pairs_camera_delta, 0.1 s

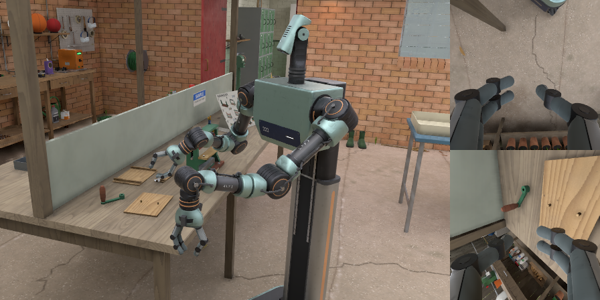R -299 88 1767, -79 60 13, 61 78 14, 33, tips 0 -25 145, 12 24 146, -12 24 146. L -111 311 1275, -2 95 31, 92 14 -37, 30, tips 0 24 145, 12 -23 147, -12 -23 146. Base. Camera 800, 3 -95 -31

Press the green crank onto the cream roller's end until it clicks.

R: position x=+1 y=-1 z=+0 rotation rx=-0.1 ry=-0.1 rz=+0.1 grip=-1 thumb thumb_x=+0 thumb_y=+0 thumb_z=+0 index index_x=+0 index_y=+1 index_z=-1 middle middle_x=+0 middle_y=+0 middle_z=+0 | L: position x=+1 y=-1 z=+0 rotation rx=-0.1 ry=+0.0 rz=+0.1 grip=+1 thumb thumb_x=+0 thumb_y=+0 thumb_z=+0 index index_x=+0 index_y=+0 index_z=+0 middle middle_x=+0 middle_y=+0 middle_z=+0 | base forward=+24 left=-5 turn_left=+0.9
